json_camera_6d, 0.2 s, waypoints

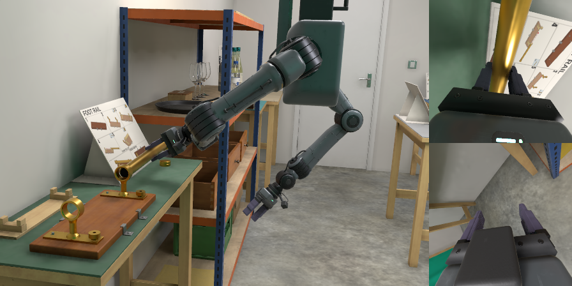R 153 303 1978, -70 71 2, 44 40 80, 79. L -234 37 1756, -86 44 25, -47 -88 -10, 37. Base. Camera 1367, 3 -98 -21
{"right": {"position": [0.153, 0.303, 1.978], "rotation": [-0.563, -0.574, 0.595, 0.437, 0.404, 0.804], "gripper": 0.079}, "left": {"position": [-0.234, 0.037, 1.756], "rotation": [-0.177, 0.206, -0.962, -0.472, -0.876, -0.101], "gripper": 0.037}, "base": [0.000, 0.000, 0.000]}

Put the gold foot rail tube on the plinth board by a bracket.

{"right": {"position": [0.152, 0.302, 1.977], "rotation": [-0.563, -0.574, 0.595, 0.437, 0.404, 0.804], "gripper": 0.079}, "left": {"position": [-0.237, 0.037, 1.746], "rotation": [-0.176, 0.198, -0.964, -0.463, -0.881, -0.097], "gripper": 0.026}, "base": [0.000, 0.000, 0.000]}
